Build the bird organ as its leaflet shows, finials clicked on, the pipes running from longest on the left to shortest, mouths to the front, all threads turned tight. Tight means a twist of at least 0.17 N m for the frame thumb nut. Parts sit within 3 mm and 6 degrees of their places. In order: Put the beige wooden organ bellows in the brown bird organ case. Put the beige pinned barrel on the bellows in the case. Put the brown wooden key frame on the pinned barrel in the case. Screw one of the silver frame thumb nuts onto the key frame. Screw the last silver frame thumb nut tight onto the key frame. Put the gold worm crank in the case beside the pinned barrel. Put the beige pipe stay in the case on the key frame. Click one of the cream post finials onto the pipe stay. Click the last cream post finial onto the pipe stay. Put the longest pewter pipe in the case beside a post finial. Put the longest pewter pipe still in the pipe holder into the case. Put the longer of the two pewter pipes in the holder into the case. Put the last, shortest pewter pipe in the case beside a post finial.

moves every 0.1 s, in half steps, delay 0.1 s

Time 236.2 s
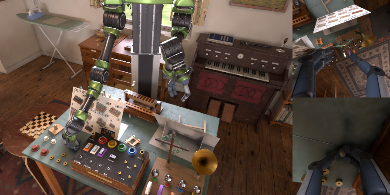C540 R389781453504600500600496497006t500488647i512511648m488511647e431683524 L544652437505600498563495422044t500531645i512469647m488470647e544662509

Rt500511496i500491497m500497498
Rt500513495i500490496m500496497
R500488502t500511496m500494497 L503504495
R499466504500498500500i500489496 L503510480502500500500
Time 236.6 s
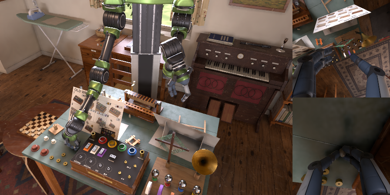C540 R389781453504600500600496497003t500490645i512511648m488510647e431683524 L544652437505600498563495422044t500531645i512469647m488470647e544662509

R497440514502496499500 L503514470
R496422528507494496500 L503514470502500500500
R501408539508488492500m500493497 L503510480
R515402543508482492500t500511495i500488495m500492496
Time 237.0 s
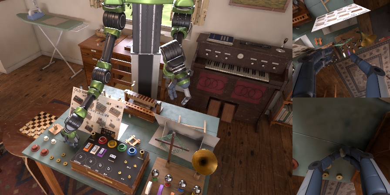C540 R388773455505600501600495498003t500490646i512511648m488510647e433689530 L544654432505600499563496422044t500531645i512469647m488470647e545660507

R538398538504474493500t500512495i500487495m500491496 L502502499500500500500
R562396533499468496500t500513494
R586398527495464497500
R608404521490462500500
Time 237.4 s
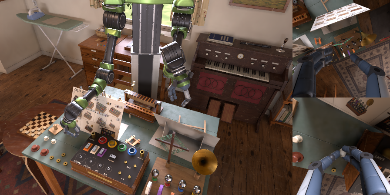C540 R393756461508600505599491511002t500490645i512510648m488510646e437697541 L544654431505600499563496422044t500531645i512469647m488470647e545659507

R623414519487460501500
R631426519483462504500
R637436520483464504500
R640446525481468504500
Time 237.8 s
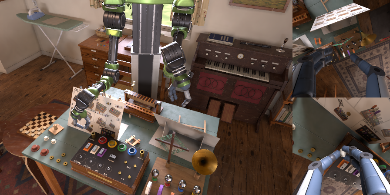C540 R412740464507600499594494534002t500490645i512510648m488510646e445703553 L545654431505600499563496422044t500531645i512469647m488470647e545659507

R643452530483470502500
R644460534481474502500
R645466540484476500500
R643474548484478500500
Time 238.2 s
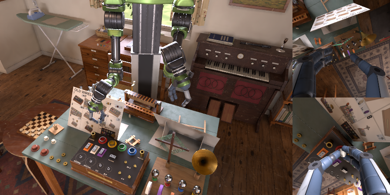C540 R439730469505599488585502552002t500490645i512510648m488510646e453707568 L545654431505600499563496422044t500531645i512469647m488470647e545659507

R641482556486480499500
R637490563488480497500
R634500567493482496500
R631508572495482495500
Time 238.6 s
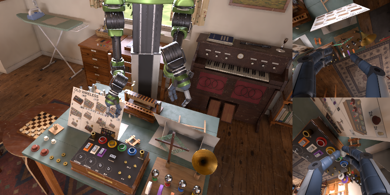C540 R460727477506598481579506560002t500490645i512510648m488510646e454708577 L545654431505600499563496422044t500531645i512469647m488470647e545659507

R628520576499484496500
R625532579505484497500
R623542580508484500500
R618552581512484501500
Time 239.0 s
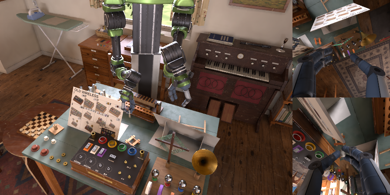C540 R482729489510598480573506568002t500490645i512510648m488510646e452708584 L545654431505600499563496422044t500531645i512469647m488470647e545659507

R614560584514484503500
R607568585516484504500
R603572586517482506500
R601576587519480508500
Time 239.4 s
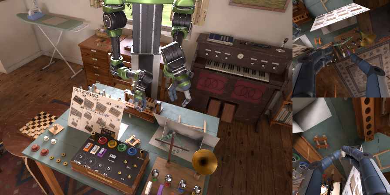C540 R501738504509599488566503575002t500490645i512510648m488510646e451708585 L545654431505600499563496422044t500531645i512469647m488470647e545659507

R596572582520480511500
R588564572518480510500
R568554553515484508500
R542546532
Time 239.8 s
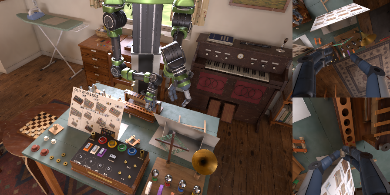C540 R518750518504600499557498582002t500490645i512510648m488510646e455708581 L545654431505600499563496422044t500531645i512469647m488470647e545659507

R519534517504494501500
R505520505502498499500t500509496i500491496m500494498
hold
hold
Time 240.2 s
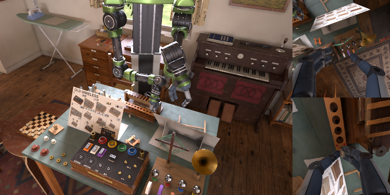C540 R523756522502600503553496585002t500490645i512510648m488510646e458708580 L545654431505600499563496422044t500531645i512469647m488470647e545659507

R500502502500500500500
hold
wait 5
L499500504
L499498506
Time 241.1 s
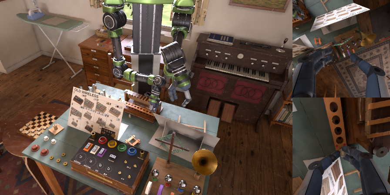C540 R523756522502600504553496585002t500490645i512510647m488510646e458708580 L545654431505600499563496422044t500531645i512469647m488470647e545659507

R500502502 L500496508
hold
hold
L499500504
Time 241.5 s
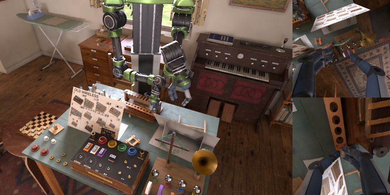C540 R523757522502600504553496585002t500490645i512510647m488510646e458708580 L545654431505600499563496422044t500531645i512469647m488470647e545659507

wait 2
R500504500
R500508498
R502512499
R502516500
R500518502
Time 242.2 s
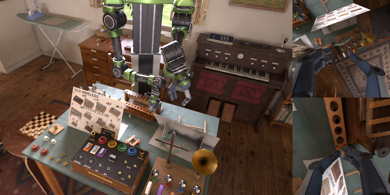C540 R523758521502600504553496585002t500490645i512510647m488510646e458708580 L545654431505600499563496422044t500531645i512469647m488470647e545659507

R500518502
R500514502
R500512502
hold
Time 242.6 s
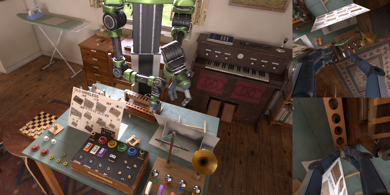C540 R523760521502600504553496585002t500490645i512510647m488510647e458708580 L545654431505600499563496422044t500531645i512469647m488470647e545659507

R500506502
Ri500492497m500492497
hold
hold
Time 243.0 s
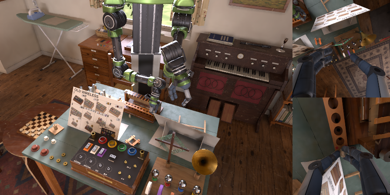C540 R523761521502600504553496585002t500490645i512509647m488510647e458708580 L545654431505600499563496422044t500531645i512469647m488470647e545659507

Rt500505499i500496499m500496499
Rt500500501i500499500m500499500
Rt500499500i500501500m500502500
Rt500498499i500503500m500503500
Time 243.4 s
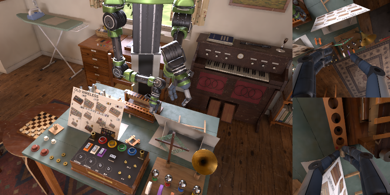C540 R523761521502600504553496585004t500489646i512510647m488511647e458708580 L545654431505600499563496422044t500531645i512469647m488470647e545659507

Rt500497499i500504500m500504500
Rt500492500i500510500m500509500
Rt500490500i500513499m500512500
Ri500509499m500507500
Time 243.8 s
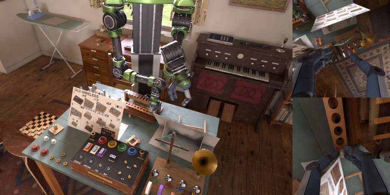C540 R523761521502600504553496585016t500483646i512516647m488517647e458708580 L545654431505600499563496422044t500531645i512469647m488470647e545659507

Ri500503500
Rm500499500
Rm500499500
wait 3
R500492502
R500472502
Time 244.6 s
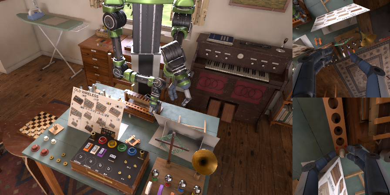C540 R523761521502600504553496585027t500477645i512522647m488521647e458708580 L545654431505600499563496422044t500531645i512469647m488470647e545659507

R504462509
R511462521
R517476531
R519490533
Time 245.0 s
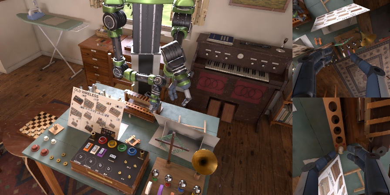C540 R524756523502600504553496585027t500477645i512522647m488521647e458708580 L545654431505600499563496422044t500531645i512469647m488470647e545659507

R514500526
hold
R503502507
hold
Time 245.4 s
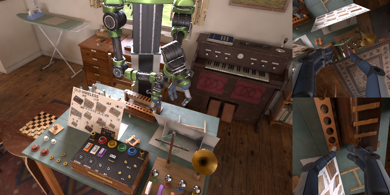C540 R526754527502600504553496585027t500477645i512522647m488521647e458708580 L545654431505600499563496422044t500531645i512469647m488470647e545659507

hold
R501502502
R502506500
R501510502
R500514502
R499518504
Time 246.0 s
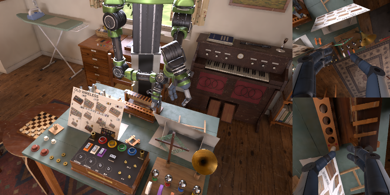C540 R527755527502600504553496585027t500477645i512522647m488521647e459708580 L545654431505600499563496422044t500531645i512469647m488470647e545659507

R499522504
hold
Rt500497502
hold
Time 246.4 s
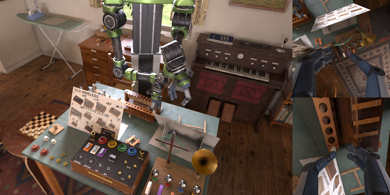C540 R527755527502600503553497585024t500480644i512522647m488521647e459707580 L544654432505600499563496422044t500531645i512469647m488470647e545659507

Rt500495503
hold
Rt500494503
R499520506t500493503
R497524503
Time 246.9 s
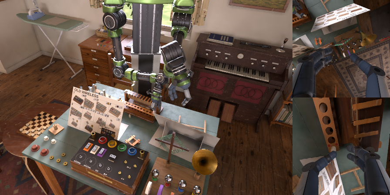C540 R527755527502600502553497585024t500480644i512522647m488521647e459708580 L544654432505600499563496422044t500531645i512469647m488470647e545659507

R497528505t500492504
R497532505
R499534506t500491504
R499536506t500490504
Rt500489504
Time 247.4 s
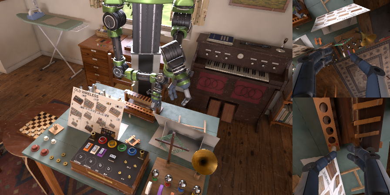C540 R526756527502600501553498585024t500480644i512522647m488521647e459707580 L544654432505600499563496422044t500531645i512469647m488470647e545659507

R499536506
Rt500488505
hold
R499526506t500488505
R499506504t500487505
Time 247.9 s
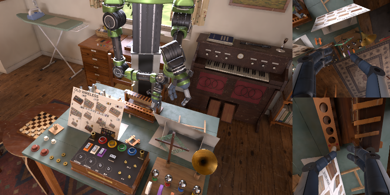C540 R527756527501600501553499584024t500480644i512522647m488521647e459708580 L544654432505600499563496422044t500531645i512469647m488470647e545659507

R494496492
R482494473t500488504
R475504465t500490502
R478520472t500505498
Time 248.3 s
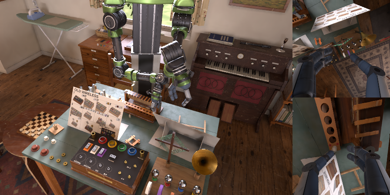C540 R526755525502600503553497585034t500470649i512522647m488521647e459708580 L545654431505600499563496422044t500531645i512469647m488470647e545659507

R487534487t500509497
R495538497t500508497
R500530500t500505498
Rt500502499
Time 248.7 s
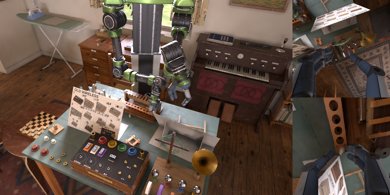C540 R523759522502600504553496585029t500475647i512522647m488521647e458708580 L545653431505600499563496422044t500531645i512469647m488470647e545659507

R500510500
hold
hold
hold
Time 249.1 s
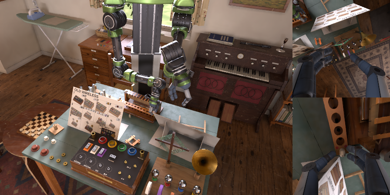C540 R523761521502600504553496585027t500477646i512522647m488521647e458708580 L545654431505600499563496422044t500531645i512469647m488470647e545659507

Rt500505500i500495500m500496500
Rt500506500i500494500m500495500
Rt500506500i500494500m500495500
Rt500506500i500494500m500495500
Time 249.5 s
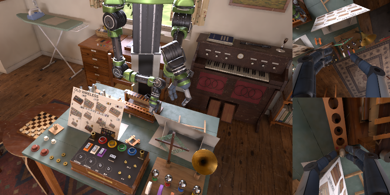C540 R523761521502600504553496585018t500482646i512517647m488518647e458708580 L545654431505600499563496422044t500531645i512469647m488470647e545659507

Rt500506500i500494500m500495500
Rt500506500i500494500m500495500
Rt500506500i500494500m500495500
Rt500501499i500498499m500499499
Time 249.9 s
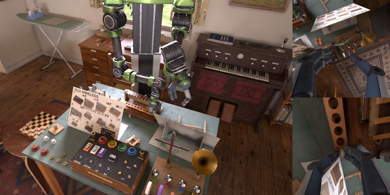C540 R523761521502600504553496585007t500488646i512511647m488513647e458708580 L545654431505600499563496422044t500531645i512469647m488470647e545659507

Rt500503498i500497498m500497498
hold
Rt500504499i500497499m500496499
R500498502
R500496502
R501494502
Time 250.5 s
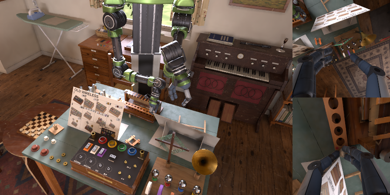C540 R523761521502600504553496585005t500489646i512510647m488513647e458708580 L545654431505600499563496422044t500531645i512469647m488470647e545659507

R501494502
R501494502
hold
hold
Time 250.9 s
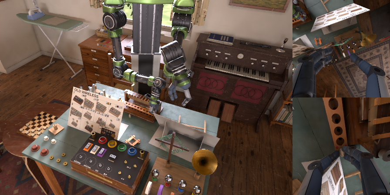C540 R523760521502600504553496585005t500488646i512510647m488512647e458708580 L545654431505600499563496422044t500531645i512469647m488470647e545659507

hold
Rt500503499i500499500m500498500
Rt500501500m500499500
Rt500499500i500501500m500501500
Rt500498500i500502500m500502500
Rt500497500i500504500m500504500
Rt500496500i500505500m500505500
Rt500492499i500509499m500507499
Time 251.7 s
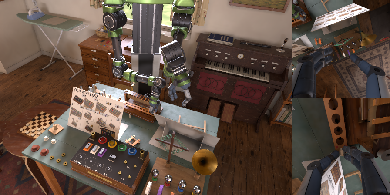C540 R523760522502600504553496585010t500486646i512512647m488514647e458708580 L545654431505600499563496422044t500531645i512469647m488470647e545659507

Rt500494499m500504499
Ri500505500
hold
R500498502
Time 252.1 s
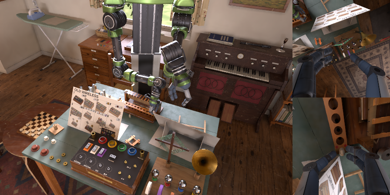C540 R523760521502600504553496585023t500479646i512520646m488520646e458708580 L545654431505600499563496422044t500531645i512469647m488470647e545659507

R500478502
R496452501500504500500
R483422502500512500500
R464406504500522500500
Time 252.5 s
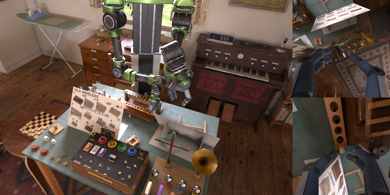C540 R523755521502600504554496584024t500479645i512520647m488520646e458708580 L545654431505600499563496422044t500531645i512469647m488470647e545659507

R428412508500530502500
R397432511500534502500
R372458511500534502500
R359478512500534502500
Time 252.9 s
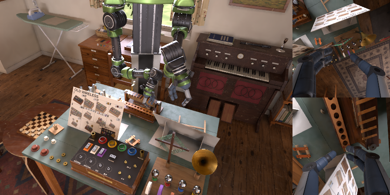C540 R510740522503600503568496574024t500479645i512520647m488520646e454708582 L545654431505600499563496422044t500531645i512469647m488470647e545659507

R353492513500536502500
R355500513500536502500
R368500512500532502500
R384496512500528502500
